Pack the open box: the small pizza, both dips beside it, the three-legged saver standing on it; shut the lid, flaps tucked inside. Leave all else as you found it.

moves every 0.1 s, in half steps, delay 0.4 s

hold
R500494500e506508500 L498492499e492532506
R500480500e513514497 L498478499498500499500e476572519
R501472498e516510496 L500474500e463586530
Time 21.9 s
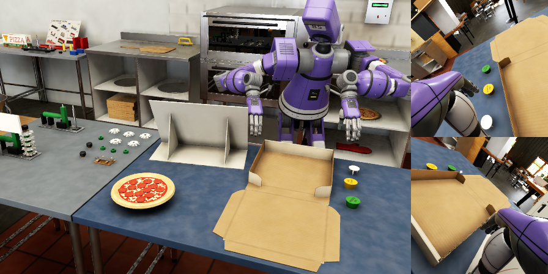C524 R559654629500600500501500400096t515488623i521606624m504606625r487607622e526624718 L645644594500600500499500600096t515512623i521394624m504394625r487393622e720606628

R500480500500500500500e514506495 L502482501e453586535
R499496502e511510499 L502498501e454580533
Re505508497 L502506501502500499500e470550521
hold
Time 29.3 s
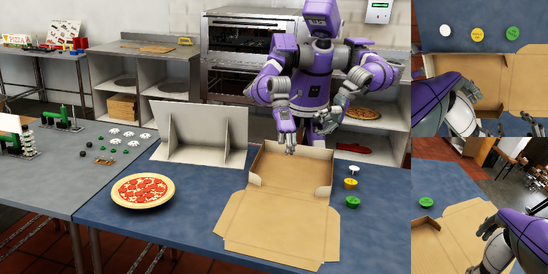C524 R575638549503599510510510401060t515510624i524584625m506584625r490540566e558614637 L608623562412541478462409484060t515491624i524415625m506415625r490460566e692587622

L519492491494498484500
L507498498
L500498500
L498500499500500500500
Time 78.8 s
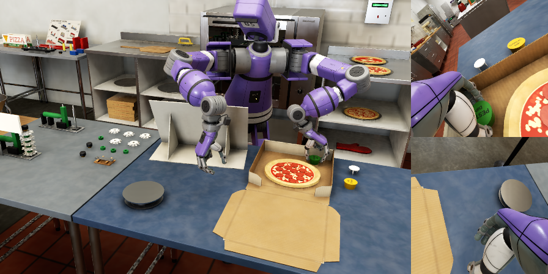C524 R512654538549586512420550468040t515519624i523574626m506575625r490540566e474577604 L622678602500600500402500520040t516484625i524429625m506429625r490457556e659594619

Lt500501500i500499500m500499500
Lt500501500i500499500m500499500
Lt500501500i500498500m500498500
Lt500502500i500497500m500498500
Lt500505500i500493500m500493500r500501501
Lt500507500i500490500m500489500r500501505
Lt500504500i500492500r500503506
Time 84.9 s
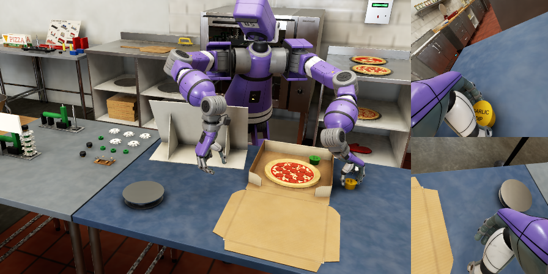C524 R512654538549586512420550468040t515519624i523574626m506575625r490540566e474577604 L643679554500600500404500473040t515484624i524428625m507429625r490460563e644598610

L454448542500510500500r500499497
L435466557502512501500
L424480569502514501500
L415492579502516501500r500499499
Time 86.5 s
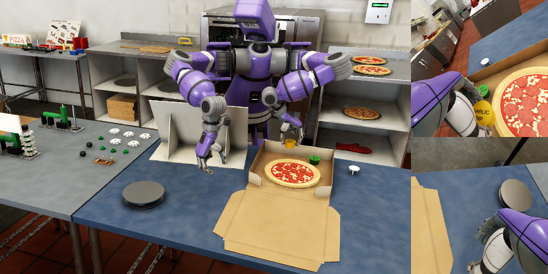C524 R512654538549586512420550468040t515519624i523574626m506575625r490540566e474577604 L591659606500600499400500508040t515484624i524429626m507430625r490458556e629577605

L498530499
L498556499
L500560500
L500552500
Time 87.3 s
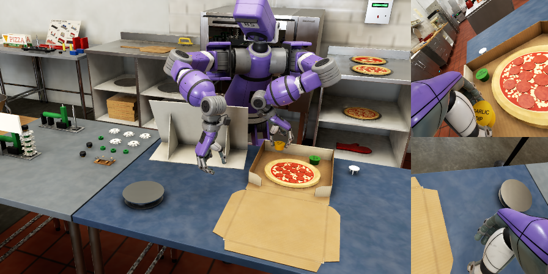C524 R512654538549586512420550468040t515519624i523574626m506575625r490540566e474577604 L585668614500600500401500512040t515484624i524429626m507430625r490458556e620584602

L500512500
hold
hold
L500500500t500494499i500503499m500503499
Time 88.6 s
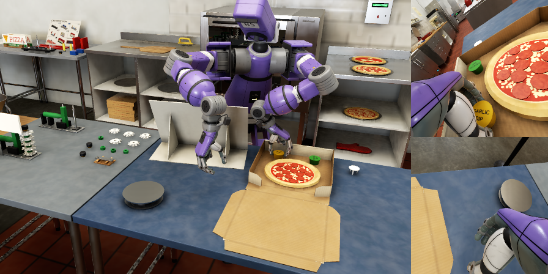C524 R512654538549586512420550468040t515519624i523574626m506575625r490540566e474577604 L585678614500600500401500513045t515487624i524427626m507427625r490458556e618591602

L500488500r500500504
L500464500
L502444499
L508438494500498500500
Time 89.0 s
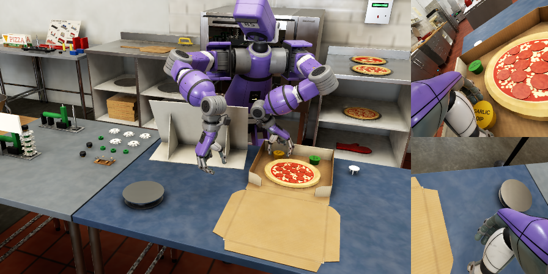C524 R512654538549586512420550468040t515519624i523574626m506575625r490540566e474577604 L585678614500600500401500513062t515493624i524417626m507416625r490460562e618591602

L519442484500496500500
L532446473500494500500e546450512
L549460463500490500500e557456517
L567476451501486498500
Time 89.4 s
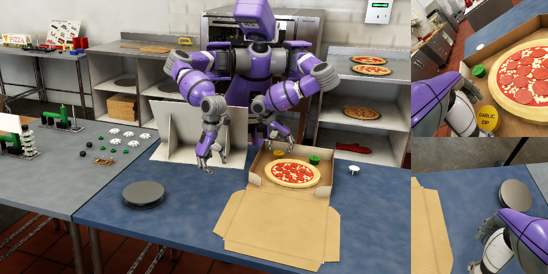C524 R512654538549586512420550468040t515519624i523574626m506575625r490540566e474577604 L585671614500600500401500513061t515491624i524416626m507416625r490460566e620586602

L581488445502482499500
L590494443500482500500
L598500443498480499500
L596500449498480499500
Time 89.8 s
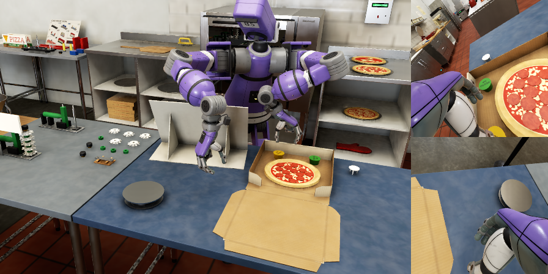C524 R512653538549586512420550468040t515519624i523574626m506575625r490540566e474577604 L592659608500600499400500508061t515491624i524416626m507416625r490460566e629576605

L600500452500478500500
L600500458501478498500e549498534
L603500461499478498500e545494535
L604500467498478499500
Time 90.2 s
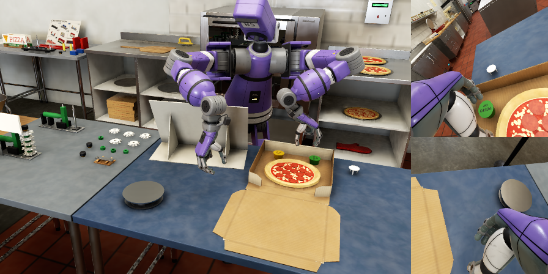C524 R512654538549586512420550468040t515519624i523574626m506575625r490540566e474577604 L611658596500600500400500493061t515491624i524416626m507415625r490460566e647574612

L608500475498478499500
L608502481501476498500
L584500487501482498500
L538500496498492499500
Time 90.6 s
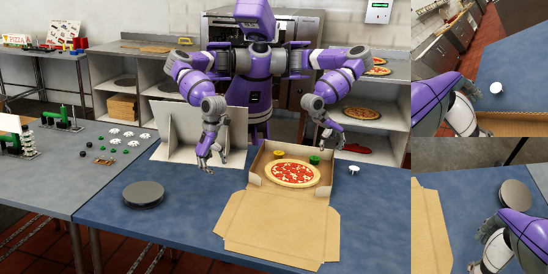C524 R512654538549586512420550468040t515519624i523574626m506575625r490540566e474577604 L631658588500600501402500479061t515491624i524416626m507415625r490460566e659573620

hold
hold
L498500499501500498500
hold
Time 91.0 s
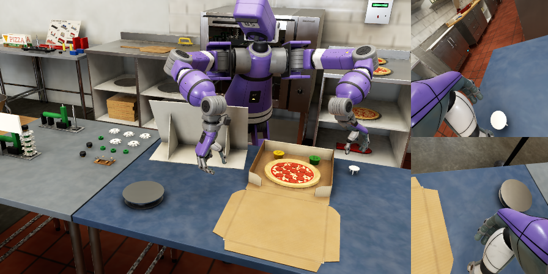C524 R512654538549586512420550468040t515519624i523574626m506575625r490540566e474577604 L656658582499600501408500461061t515491624i524416626m507415625r490460566e667575627

hold
L501530498t500501500i500499500m499499500e501524496
L501560498e497542489
L500568500e495544488
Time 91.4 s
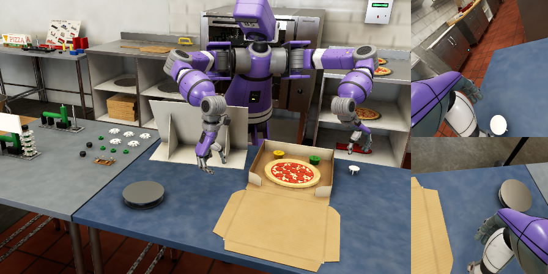C524 R512654538549586512420550468040t515519624i523574626m506575625r490540566e474577604 L657658582500600500408500461061t515491624i524416626m507415625r490460566e668575628

L500560500e498544493
L499556502e501546498
L500548500
L500530500
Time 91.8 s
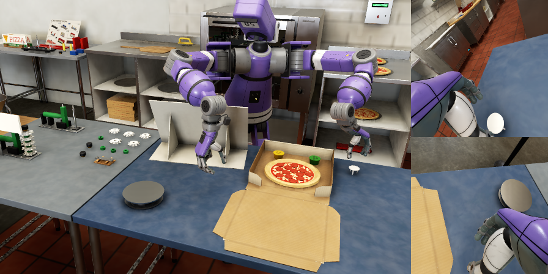C524 R512654538549586512420550468040t515519624i523574626m506575625r490540566e474577604 L657665582500600500408500460062t515492624i524415626m506415625r490460566e667580627

hold
L500500500
hold
Lt500497500i500502500m500503500
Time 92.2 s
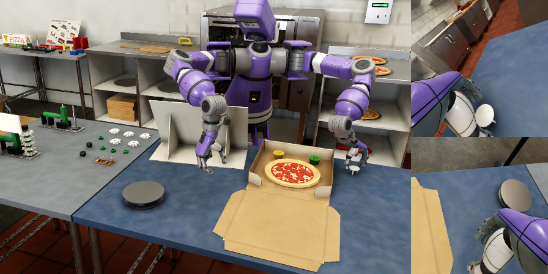C524 R512653538549586512420550468040t515519624i523574626m506575625r490540566e474577604 L657677582500600500408500460062t515492624i524415626m506415625r490460566e666589625

Lt500494500i500505500m500505500
Lm500505500
Lt500495500i500505500m500505500
Lt500496500i500505500m500505500
Lt500496500i500505500m500505500
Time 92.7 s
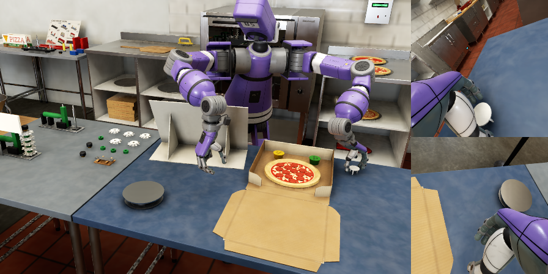C524 R512654538549586512420550468040t515519624i523574626m506575625r490540566e474577604 L657678582500600500408500460061t515491624i524415626m506415625r490460566e666590625

Lt500496500i500506500m500505500
Lt500496500i500506500m500505500
Lt499496500i500506500m501505500
Lt499500500i500506500m501505500
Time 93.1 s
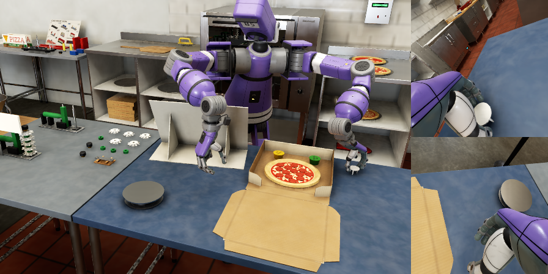C524 R512654538549586512420550468040t515519624i523574626m506575625r490540566e474577604 L657678582500600500408500461049t515485624i524421626m506421625r490460566e666590625

Lt500499500i500502500m500501500
Lt501494499i499502499m500501499r500500499
Lt501489499i499503499m500502499r500500497
Li499505499m500505499
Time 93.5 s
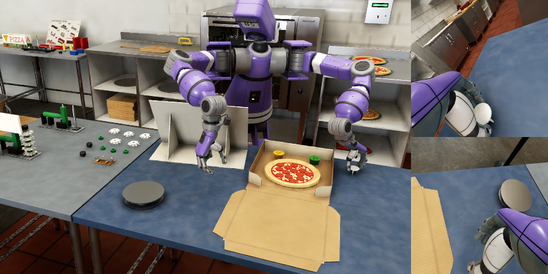C524 R512654538549586512420550468040t515519624i523574626m506575625r490540566e474577604 L657678582500600500408500460038t515481624i524429626m506428626r490460566e666590625

L500496500i500507499r500500497
L498472499t500496500m500502500r500500497
L496444499500502500500t500495499
L486432498500508500500t501494499i499505499r500499497
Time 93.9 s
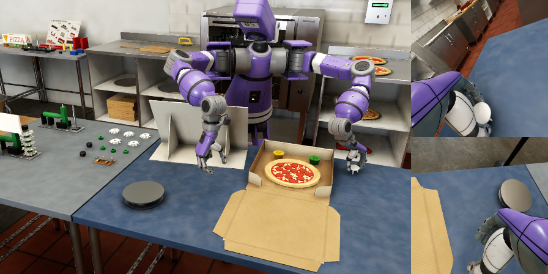C524 R512654538549586512420550468040t515519624i523574626m506575625r490540566e474577604 L657678582500600500408500460034t515479624i524430625m507430625r490460564e666590625

L468434496500516500500t501496499i499503499
L442448491500528500500t502495499i499504499
L418466489502538501500t502494499i499505499
L398478487502548501500t501495499r500499500e460480465
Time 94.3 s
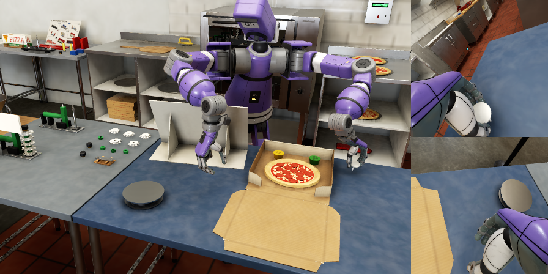C524 R512654538549586512420550468040t515519624i523574626m506575625r490540566e474577604 L656672582500600500408500461032t514479625i524432626m506433625r490460561e667587626

L388488487500552500500t500496500i499504500e447482457
L383492488500554500500r500500501e445484459
L384492492500556500500i500504499
L381494495500556500500t501496499r500501501
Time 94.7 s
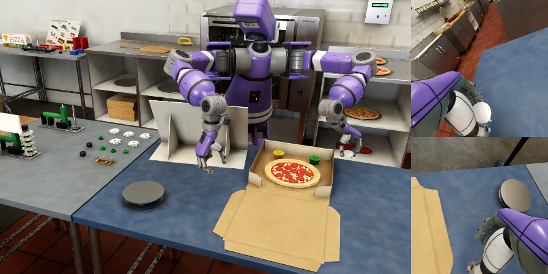C524 R512654538549586512420550468040t515519624i523574626m506575625r490540566e474577604 L644660580500600500402500481032t515479624i524431625m506433625r490459559e665581624

L383494496499554502500
L381492497499556502500
L390492500500552500500
L433496503500532500500t501495499i499504499
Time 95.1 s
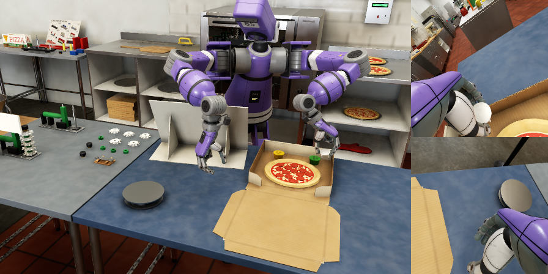C524 R512653538549586512420550468040t515519624i523574626m506575625r490540566e474577604 L619658578501600500403501522032t514479625i524431626m506433625r490458559e653577615

L477498500t501496500
hold
L502500501501500502500
hold
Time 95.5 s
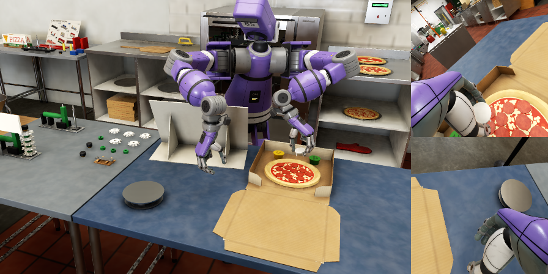C524 R512654538549586512420550468040t515519624i523574626m506575625r490540566e474577604 L594656577501600500419501559032t515479624i524431626m506433625r490459560e639576608

hold
L504518499489500511500
L506538502478500521500
L505546503478498521500
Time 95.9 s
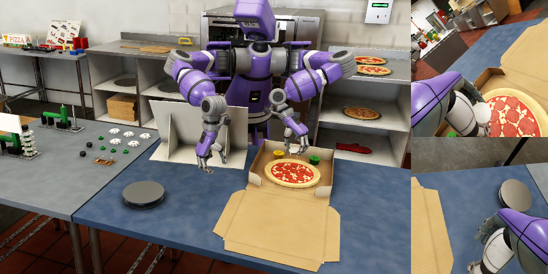C524 R512654538549586512420550468040t515519624i523574626m506575625r490540566e474577604 L591656577500600500423500563033t515480625i524431625m506433625r490459560e637576607

L503546503483498518500e521532506
L501544502488500513500e512528503
L502542501494500509500
L502536501497500503500
